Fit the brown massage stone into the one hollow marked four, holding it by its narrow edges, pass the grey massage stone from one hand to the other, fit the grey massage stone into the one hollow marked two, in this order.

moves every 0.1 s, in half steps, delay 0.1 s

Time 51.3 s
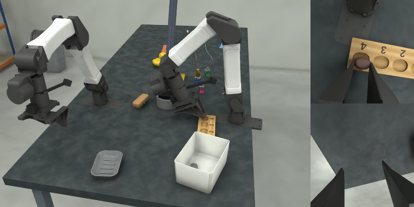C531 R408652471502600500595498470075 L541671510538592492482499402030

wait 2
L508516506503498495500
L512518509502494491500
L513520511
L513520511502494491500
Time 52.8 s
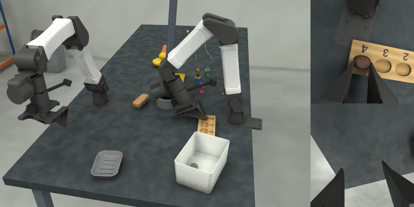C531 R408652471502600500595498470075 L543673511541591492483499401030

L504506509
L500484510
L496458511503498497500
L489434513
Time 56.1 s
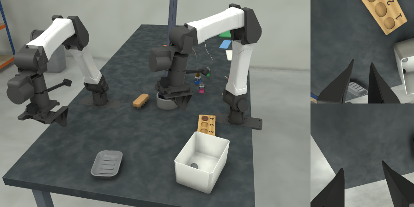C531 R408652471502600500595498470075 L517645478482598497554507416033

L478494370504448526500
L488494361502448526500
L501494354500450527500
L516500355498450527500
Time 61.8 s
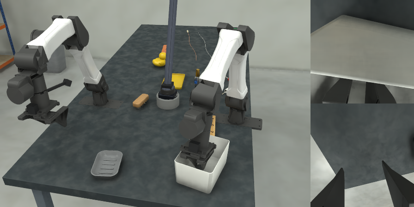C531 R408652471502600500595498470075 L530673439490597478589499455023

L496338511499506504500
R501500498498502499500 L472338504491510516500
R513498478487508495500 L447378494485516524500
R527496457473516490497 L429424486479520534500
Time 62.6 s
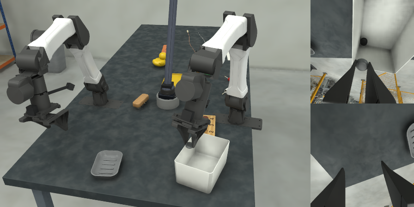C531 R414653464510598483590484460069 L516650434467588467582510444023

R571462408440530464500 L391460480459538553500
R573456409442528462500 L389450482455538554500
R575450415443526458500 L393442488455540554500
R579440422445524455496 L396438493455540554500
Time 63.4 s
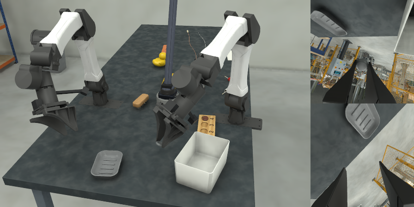C531 R430645449531577444568441456065 L495644434429558460558517420023

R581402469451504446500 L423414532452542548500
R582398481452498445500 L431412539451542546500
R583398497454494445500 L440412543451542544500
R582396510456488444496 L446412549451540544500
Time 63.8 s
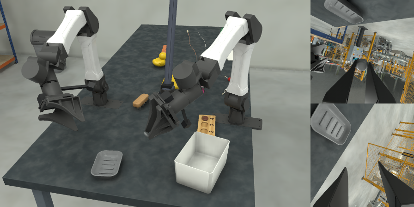C531 R439637446544558431551421467061 L486637438414537464543512410023

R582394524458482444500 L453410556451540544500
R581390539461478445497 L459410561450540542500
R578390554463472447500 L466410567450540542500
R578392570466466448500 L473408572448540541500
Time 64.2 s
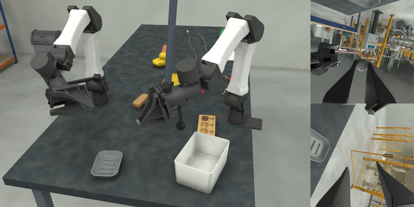C531 R449627450559535427533407481054 L481630444405518473528502404023

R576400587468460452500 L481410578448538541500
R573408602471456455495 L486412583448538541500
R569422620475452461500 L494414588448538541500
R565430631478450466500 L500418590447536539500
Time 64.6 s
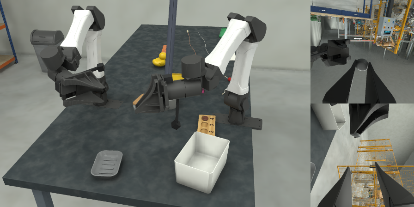C531 R458617461574514435514401495049 L479622453401499486514488402023

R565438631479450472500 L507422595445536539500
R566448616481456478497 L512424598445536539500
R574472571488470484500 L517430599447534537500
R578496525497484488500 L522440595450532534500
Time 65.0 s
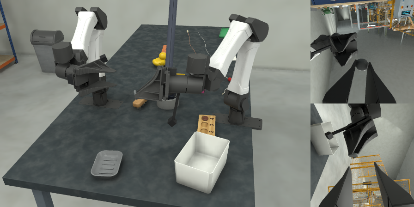C531 R467612476586500450502400504046 L480616464401484501504471404023

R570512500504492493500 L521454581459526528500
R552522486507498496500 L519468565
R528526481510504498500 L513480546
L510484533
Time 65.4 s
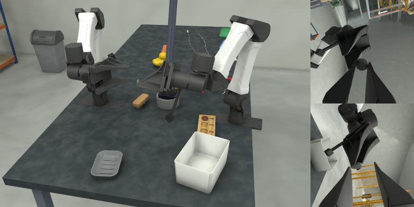C531 R476612477590499456500400502046 L482612472404476512499460408023

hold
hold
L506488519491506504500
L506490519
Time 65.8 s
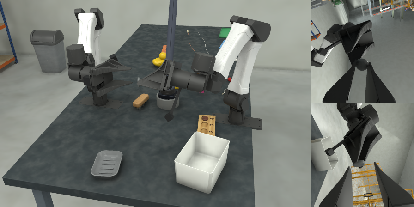C531 R476613476589499455500400502046 L482612473404475513499458409023

hold
R503508493501502498500
R508502482488502501500
R515496468472502504500
R525498455464502506500
R529498448461502507500
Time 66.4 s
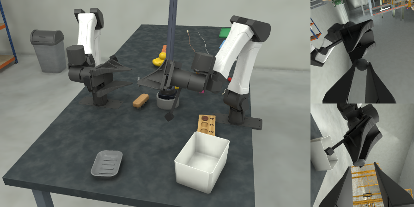C531 R477614475589498455500400504046 L482612473404475513498458409023

R531492450466502506500
R529490458474502504500
R526488469
R520486479486502501500
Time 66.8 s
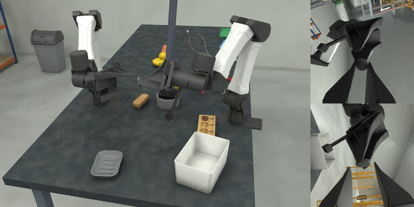C531 R481616470590497457503401513046 L482612473404475513498458409023

hold
R509486484
hold
hold
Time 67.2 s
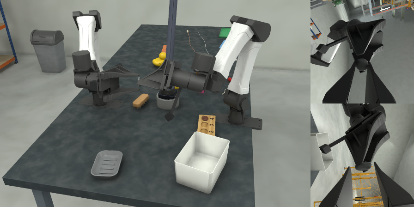C531 R483615469590496457503401515046 L482612473404475513498458409023

hold
R506486492
R507484496489504498500
hold
R505482497
R503484497
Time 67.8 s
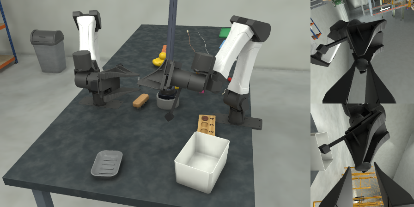C531 R483615469590496457503401515046 L482612473404475513498458409023

hold
hold
R504486499492502500480
hold
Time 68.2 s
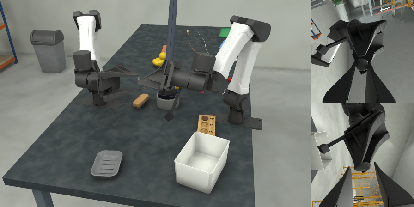C531 R483615469590496456503401516033 L482612473404475513498458409023

hold
R504486499492502500492
hold
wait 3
L506490515493504504516
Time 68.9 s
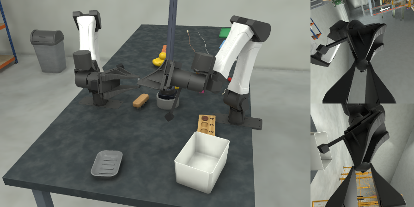C531 R483615469590496456503401516030 L482612473404475513498458409023

hold
hold
hold
R496496507494500501500 L518494516495506503500
R485514524496494509500 L537498518499508502500
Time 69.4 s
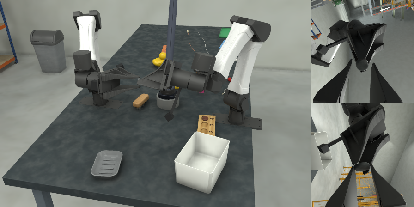C531 R483615469590496456503401516030 L482612473404475513498458409039

R489534531494486518500 L565510506504506499500
R510550535488476529500 L592528483513500493500
R532562534486468536500 L591536457522492489503
R550564531481464541500 L562536440532486487500
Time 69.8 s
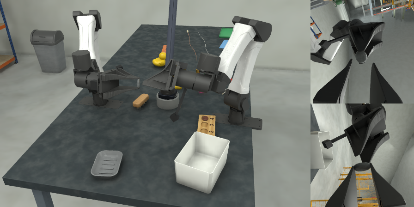C531 R483619471592501460509402519030 L490614470404476510500460408039

R561556525475462543500 L530534434537482483500
R562564519474466547500 L508534426543476482500
R555574518478470548500 L502538411548470479504
R551580517478472548500 L502534395550462478500
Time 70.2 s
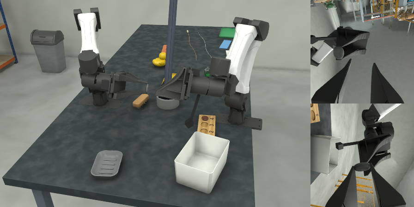C531 R492624474596514474522409534030 L496618461402482499506472404046

R549578515478472548500 L510538385552456476500
R546578514476472549500 L519546387554454475500
R544574512476472549500 L529552393555454473504
R542572511474472549500 L538556397555454473500
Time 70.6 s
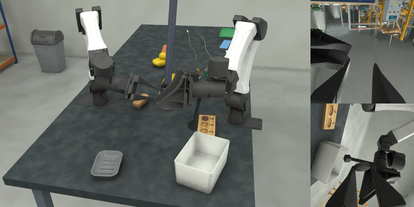C531 R500632477594530486533419548030 L497621447402492480521489403050

R542570511475470551500 L543560404555454471500
R540568513475470551500 L549562411555454471500
R540568513475470551500 L555564419555454471504
R539570516475470551500 L563564428554454469500
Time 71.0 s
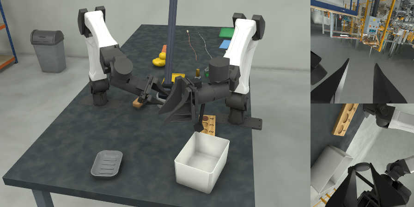C531 R508639479589546494539433563030 L501626435408508463538504408054

R536572512475470551500 L570562437554452469500
R533572511475470551500 L576560446554454469500
R531570509475470551500 L580560457554454467505
R531568509475470551500 L586562466554454467500
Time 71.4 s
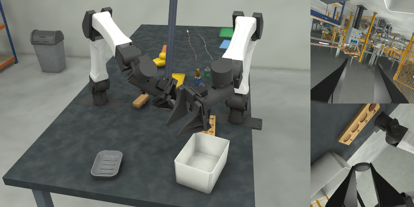C531 R516646481579562500540449576030 L509631426418528450555516418059

R531564509473470551500 L591560475554454465500
R531562509473470551500 L595558484554454465500
R530562507473470551500 L600554496554456465504
R527560508475470553500 L604546505554456465500
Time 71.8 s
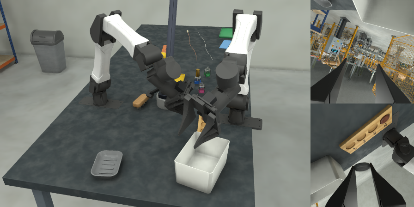C531 R524653483565576502536466587030 L520637421433548444572522434063

R525562509475470553500 L609542518553456463500
R522562507476470555500 L611536528553458463500
R525562509473470553500 L611530538553460463504
R530562507474470549500 L612524548555460461500
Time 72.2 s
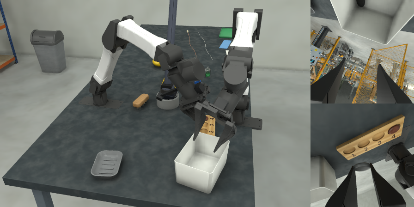C531 R532659484549587501528483595030 L532640421451567445585522451067

R532570507476474540500 L612516558555462461500
R528586506480480529500 L612510569555462461500
R513588505486486520500 L614502576556464458505
R500574500493492514500 L614496585556464458500
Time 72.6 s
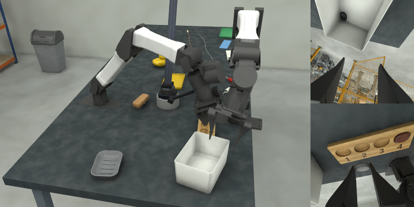C531 R539667487537593497518497598030 L546640426470584454594516469072

R497556497 L610488587556466458500
L605480589553470461500
R501536494497498505500 L590476578544474467503
L567478552531478476500
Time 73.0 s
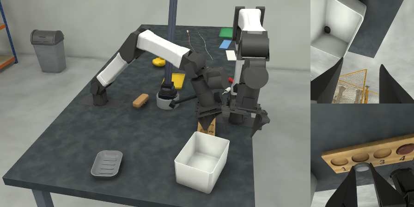C531 R539672487534594496516498599030 L559638435490595470599506484075

L545482533
hold
hold
hold
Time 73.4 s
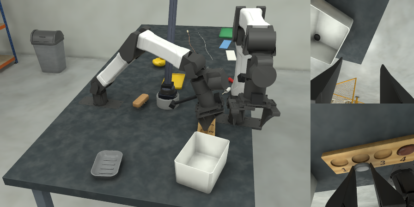C531 R539672487534594496516498599030 L565636440497598478599500490075

L513498501
hold
L512496497501494496500
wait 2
R500508492497492497500
R502490491495488489500
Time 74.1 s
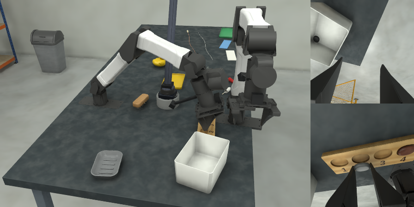C531 R539672487534594496516498599030 L565636440498598479600500490075

R503488493
R501484498498492490500
R507472494
R509470494
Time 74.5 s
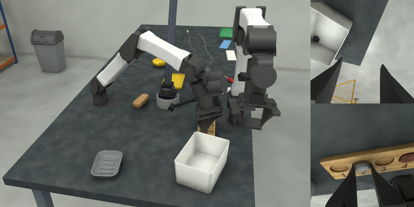C531 R538674487534594497512498599030 L565636440498598479600500490075

hold
hold
R502480491495500495500
R498488490494502499500
R498490490494502501500
hold
R498490490494502501500
hold
hold
hold
R500490492
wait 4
R500490492496502501510
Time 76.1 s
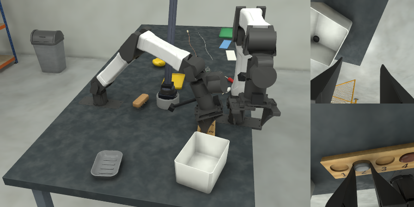C531 R538675487533594496512499599030 L565636440498598479600500490075

R500490492496502501503
R498488492
R495468497
R488442501497502503504
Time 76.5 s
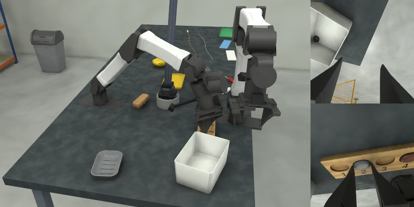C531 R538675487533594496512499599033 L565636440498598479600500490075

R478412509500500502500
R470384513502498500527
R467366516503498497500
R467356516503496495515
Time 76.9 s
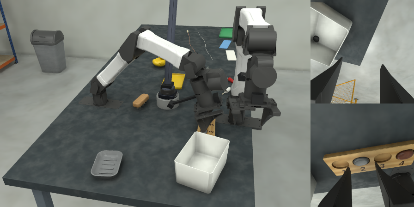C531 R536669488531595498512498599064 L565636440498598479600500490075

R479364507498498490500
R488384501497498486500
R490416500
hold
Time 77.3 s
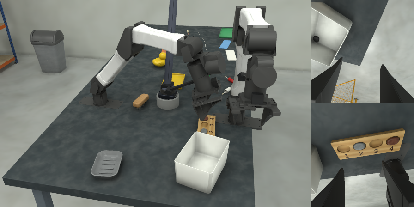C531 R535654488534594496512499599075 L565636440498598479600500490075

hold
hold
hold
hold
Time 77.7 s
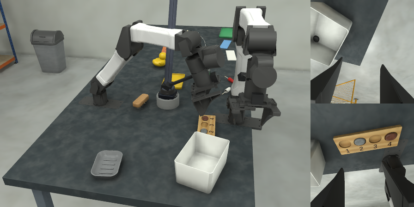C531 R534652488535594497512499599075 L565636440498598479600500490075

hold
hold
hold
hold
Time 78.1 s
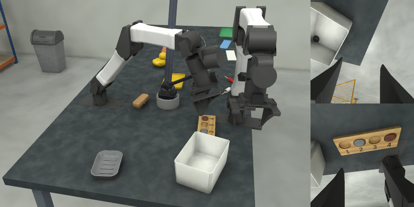C531 R534652488534594497512499599075 L565636440498598479600500490075

hold
hold
hold
hold
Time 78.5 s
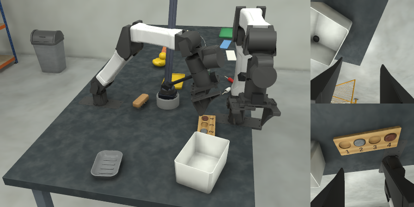C531 R534652488534594497512499599075 L565636440498598479600500490075

hold
hold
hold
hold
hold
hold
hold
hold
hold
hold
hold
hold
hold
hold
hold
hold
hold
hold
hold
hold
hold
hold
hold
hold
hold
hold
hold
hold
hold
hold
hold
hold
hold
hold
hold
hold
hold
hold
R499472502499496494500
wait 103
done
